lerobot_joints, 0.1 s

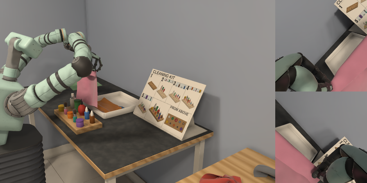R joints 135 64 -74 104 126 -112 106, 538 -103 1091, 0 0 -100, 100 0 0, 0, tips 9 42 100, 17 33 102, 4 52 103. L joints 135 63 -73 103 126 -112 107, 537 93 1092, 1 0 -100, -100 1 -1, 0, tips 15 -28 104, 17 -35 103, 6 -37 105. Torso joints 110. Base. Camera -127 -1452 1461, 55 77 -32, 82 -58 0
{"right_j1.pos": 135.4, "right_j2.pos": 64.3, "right_j3.pos": -74.0, "right_j4.pos": 103.8, "right_j5.pos": 126.2, "right_j6.pos": -111.6, "right_j7.pos": 106.4, "right_grip.pos": 0, "right_thumb_x.pos": 9.3, "right_thumb_y.pos": 41.9, "right_thumb_z.pos": 100.0, "right_index_x.pos": 16.7, "right_index_y.pos": 33.1, "right_index_z.pos": 101.6, "right_middle_x.pos": 3.6, "right_middle_y.pos": 52.4, "right_middle_z.pos": 103.5, "left_j1.pos": 134.9, "left_j2.pos": 62.7, "left_j3.pos": -72.8, "left_j4.pos": 103.4, "left_j5.pos": 125.7, "left_j6.pos": -112.2, "left_j7.pos": 107.3, "left_grip.pos": 0, "left_thumb_x.pos": 14.9, "left_thumb_y.pos": -28.2, "left_thumb_z.pos": 104.2, "left_index_x.pos": 17.1, "left_index_y.pos": -34.9, "left_index_z.pos": 102.8, "left_middle_x.pos": 5.9, "left_middle_y.pos": -37.4, "left_middle_z.pos": 105.1, "t1.pos": 110.4, "forward.pos": 0.0, "left.pos": 0.0, "turn_left.pos": 0.0}

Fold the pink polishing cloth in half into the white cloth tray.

{"right_j1.pos": 135.4, "right_j2.pos": 64.3, "right_j3.pos": -74.0, "right_j4.pos": 103.8, "right_j5.pos": 126.2, "right_j6.pos": -111.6, "right_j7.pos": 106.4, "right_grip.pos": 0, "right_thumb_x.pos": 15.2, "right_thumb_y.pos": 55.0, "right_thumb_z.pos": 93.9, "right_index_x.pos": 15.8, "right_index_y.pos": 23.6, "right_index_z.pos": 95.8, "right_middle_x.pos": 3.9, "right_middle_y.pos": 47.4, "right_middle_z.pos": 101.5, "left_j1.pos": 134.9, "left_j2.pos": 62.7, "left_j3.pos": -72.8, "left_j4.pos": 103.4, "left_j5.pos": 125.7, "left_j6.pos": -112.2, "left_j7.pos": 107.3, "left_grip.pos": 0, "left_thumb_x.pos": 14.6, "left_thumb_y.pos": -46.2, "left_thumb_z.pos": 97.6, "left_index_x.pos": 15.8, "left_index_y.pos": -27.1, "left_index_z.pos": 98.6, "left_middle_x.pos": 3.9, "left_middle_y.pos": -31.8, "left_middle_z.pos": 101.4, "t1.pos": 110.4, "forward.pos": 0.0, "left.pos": -0.2, "turn_left.pos": 0.0}
